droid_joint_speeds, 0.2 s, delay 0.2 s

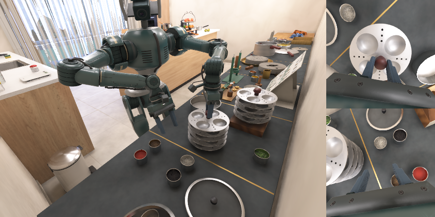R joints 94 50 -111 122 -125 65 77, 468 -181 908, 47 4 -88, 8 -100 0, 64. L joints 87 6 -89 63 -93 89 -70, 536 -5 942, 0 -1 -100, -79 62 0, 30. Torso joints 394. Base. Camera 925 -500 1350, -72 46 -52, 58 81 -7

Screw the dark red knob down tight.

[0.00, 0.00, 0.00, 0.00, 0.00, 0.00, 0.00, 0.42, 0.03, -0.02, -0.04, 0.00, 0.01, 0.01, -1.85, 0.75, 0.000, 0.000, 0.000, 0.00]
